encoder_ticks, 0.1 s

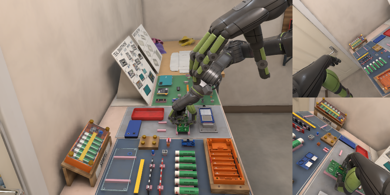R joints 67 45 -81 112 -141 70 -106, 502 -131 856, -1 12 -99, 100 0 -1, 16, tips 17 25 107, 17 67 108, 6 44 69, -10 41 61, -21 40 56. L joints 126 63 -82 111 93 -97 48, 419 275 1214, 0 0 -100, -100 0 0, 96, tips 15 12 123, 21 -106 124, 4 -106 125, -13 -107 122, -28 -104 102. Torso joints 398. Base. Camera 507 700 1368, 14 -90 -42, -99 -12 -7
2806,2558,1122,3319,445,2839,847,16,17,25,107,17,67,108,6,44,69,-10,41,61,-21,40,56,3485,2763,1119,3309,3101,941,2597,96,15,12,123,21,-106,124,4,-106,125,-13,-107,122,-28,-104,102,398,0,0,2048

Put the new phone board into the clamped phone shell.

2810,2564,1125,3331,451,2846,848,14,17,26,106,17,65,107,6,44,69,-10,41,61,-21,40,56,3485,2763,1119,3310,3101,940,2598,96,15,12,123,21,-106,124,4,-106,125,-13,-107,122,-28,-104,102,398,0,0,2048
